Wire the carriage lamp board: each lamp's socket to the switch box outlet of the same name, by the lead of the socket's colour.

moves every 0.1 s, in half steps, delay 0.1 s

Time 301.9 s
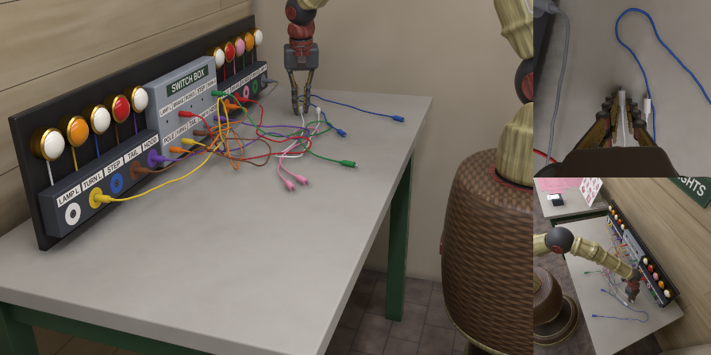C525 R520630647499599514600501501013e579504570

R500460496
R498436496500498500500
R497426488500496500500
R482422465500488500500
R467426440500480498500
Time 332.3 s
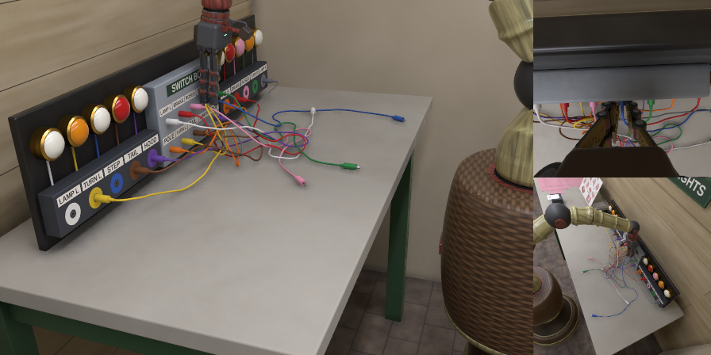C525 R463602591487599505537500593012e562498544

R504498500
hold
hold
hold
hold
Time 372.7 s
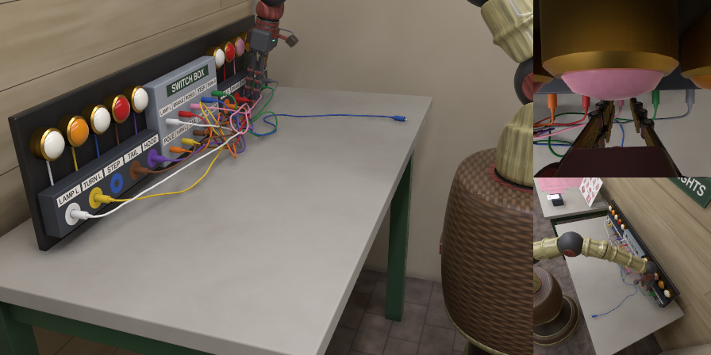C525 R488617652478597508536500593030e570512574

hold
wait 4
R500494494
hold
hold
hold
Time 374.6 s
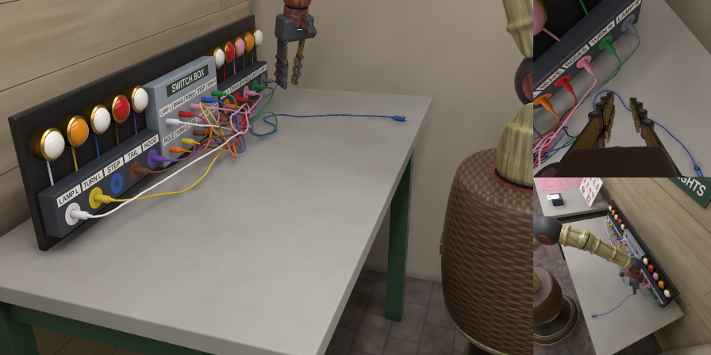C525 R513608644490598519590501544030e584494561

R579498476498582498500
R579496478496580498500
R577496478496580500500
R577498476496582500500
R577498474498582500500
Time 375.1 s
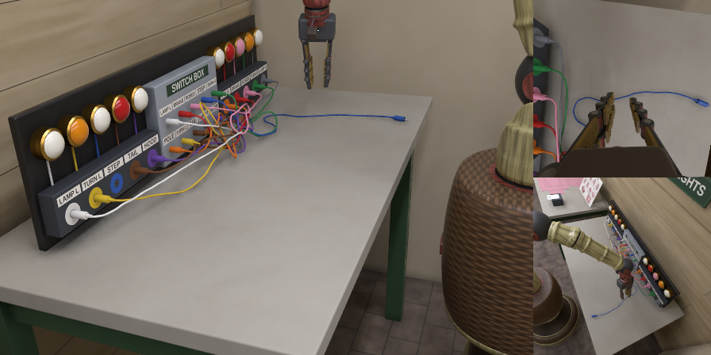C525 R533609638504598519596501473030e590489556

R577496476498582500500
R577496476498580500500
R577500476496580502500
R577502476498582502500
R577502476498582502500
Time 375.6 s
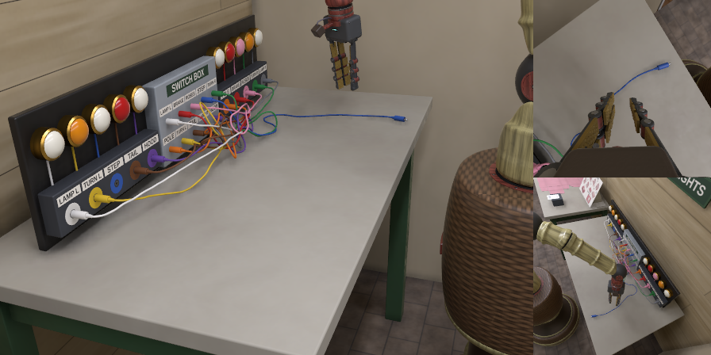C525 R553609632514599510555501416030e597486554

R577504476498580502500
R577508474498580502500
R577510474500580502500
R575512476500580500500
R571512478500576500500
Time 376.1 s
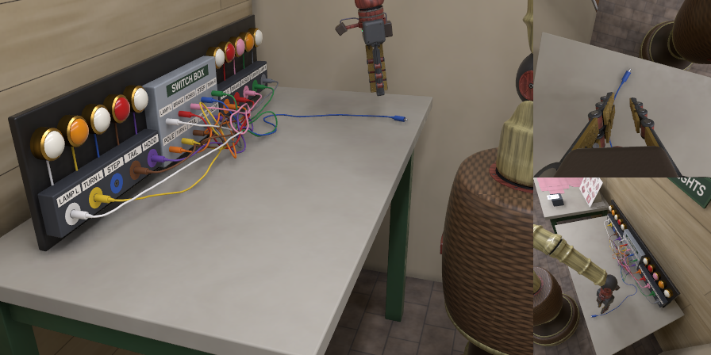C525 R573611626514599498485500401030e605484552

R565512479500568502500
R553510483500554502500
R539506486500540500500
R522502491500524498500
hold
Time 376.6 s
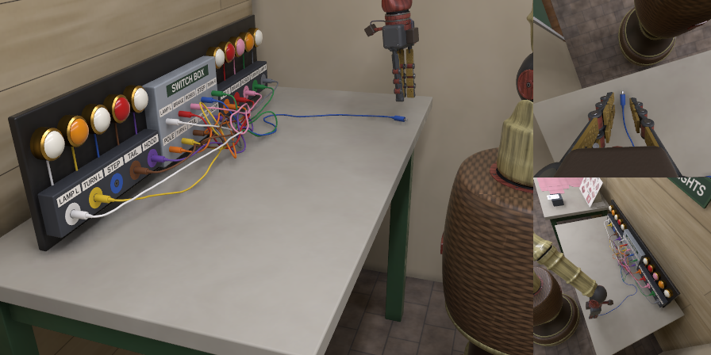C525 R586615622511599491439499420030e612483551

R502498498500502500500
hold
Re498494506
hold
hold
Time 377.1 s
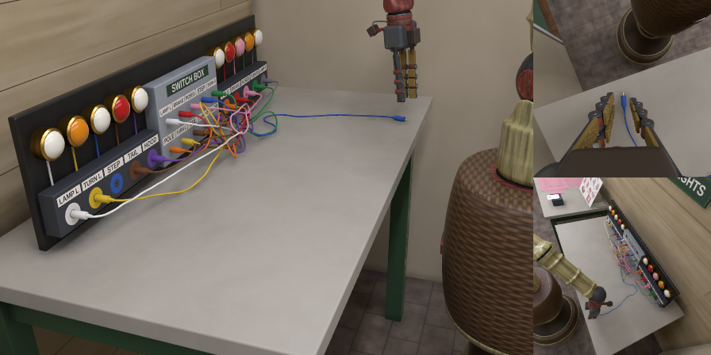C525 R587615622510599491438500422030e612482552

R494512502500498500500
R484530505
R478550507500496500500
R478556509
R488552505502496500500
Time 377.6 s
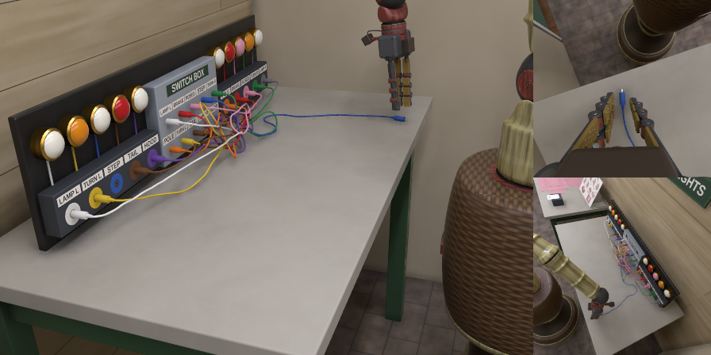C525 R583623624511599491439499421030e609485556

R496538502
R500518498
hold
R500502496500500500477
hold
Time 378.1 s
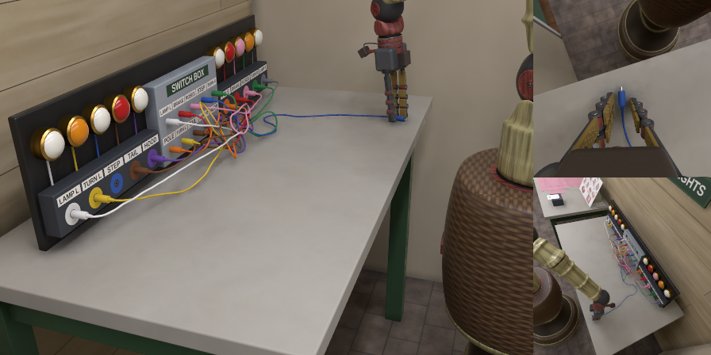C525 R582629624511599492440500420030e607489560

hold
hold
hold
hold
hold
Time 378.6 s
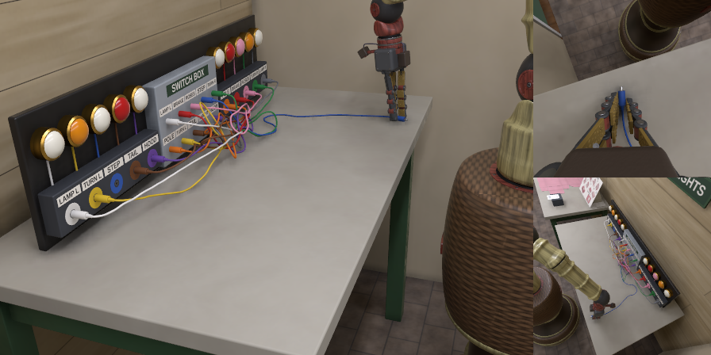C525 R582630625511599492440501420013e607489560

hold
hold
hold
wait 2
R500480496
R496458492498498500500
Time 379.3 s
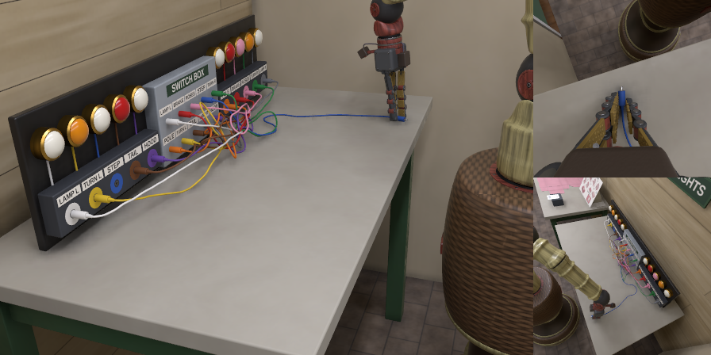C525 R582630624511599492440501420012e607489560

R483430483500488500500
R468418466500476500500
R445416447500462500500
R426422432498450500500
R414438421498440498500
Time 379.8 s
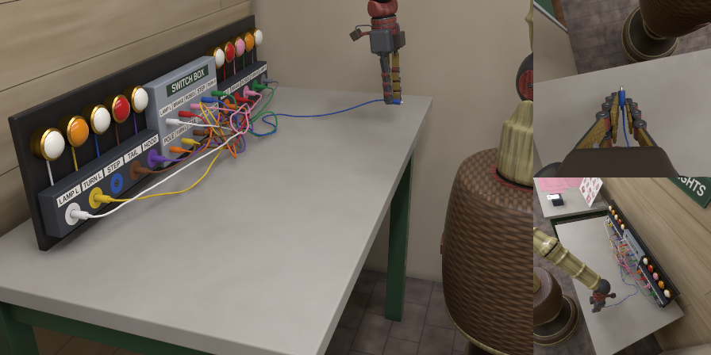C525 R575614618512599494453501411012e608482549

R408454415498434500500
R407472409498430500500
R405486407498430500500
R405496405498430500500
R403498405498430500500
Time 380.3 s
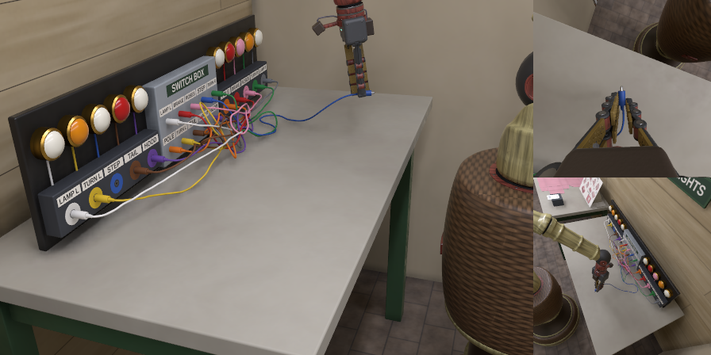C525 R552604597515599502510501400012e604478535

R405498405498428500500
R405498407498428500500
R405498407498428502500
R403498405498428502500
R403496405500428502500
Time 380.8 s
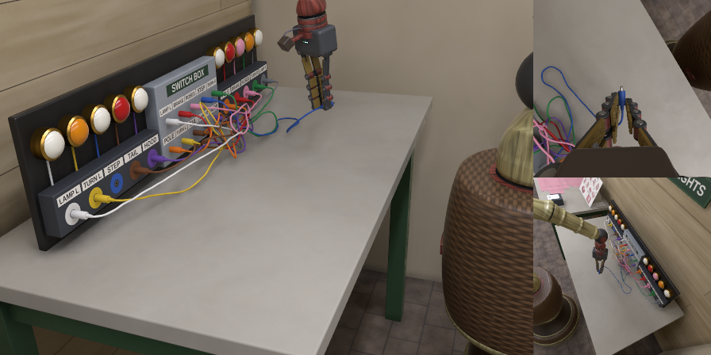C525 R527604574513599511566500425012e597478527

R405498407500430500500
R405498407498430500500
R405498407498428500500
R403496407500428502500
R405496407500428502500
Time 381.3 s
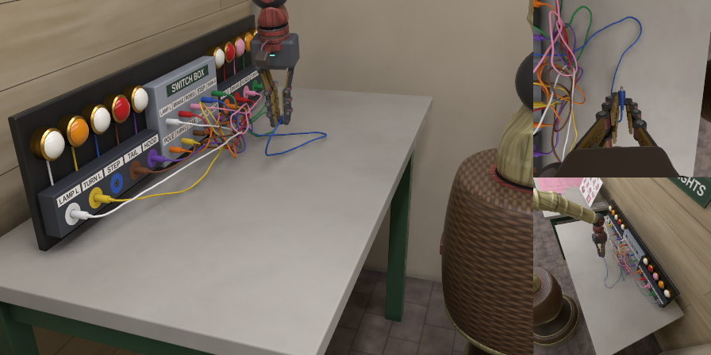C525 R502604550505598517598499479012e587481520

R405498409498428502500
R405498409498428502500
R403498409500428502500
R401498409500428502500
R398502412500430502500
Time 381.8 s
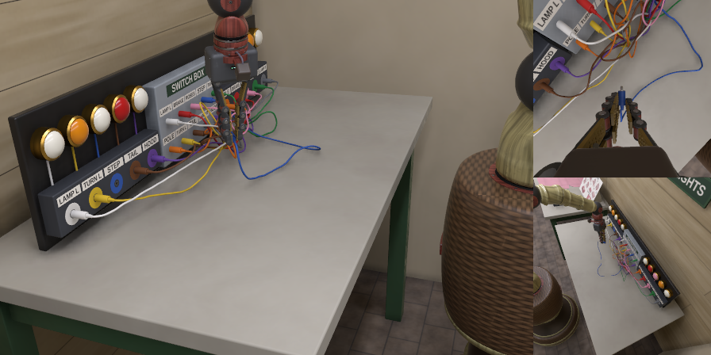C525 R477604526494598517591499541012e575486512

R394506420500434504500
R390512428500438504500
R387518438498440502500
R392530452498450502500
R406542467500460504500
